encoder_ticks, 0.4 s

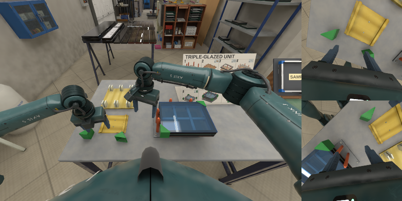R joints 82 10 -85 86 -91 93 -81, 428 27 158, -12 3 -99, 40 92 -2, 78. L joints 54 60 -65 124 -112 91 71, 378 241 106, 8 0 -100, 20 -98 2, 78. Torso joints 468. Base. Head 0 45. Camera 111 0 548, 71 0 -71, 0 -100 0
2984,2165,1078,3027,1014,3102,1125,78,2667,2735,1304,3460,774,3085,2857,78,468,0,0,2048,2047,2559

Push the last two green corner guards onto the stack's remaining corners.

2937,2016,1040,2937,989,3060,1079,78,2627,2806,1327,3402,789,3041,2938,78,468,0,0,2048,2047,2559
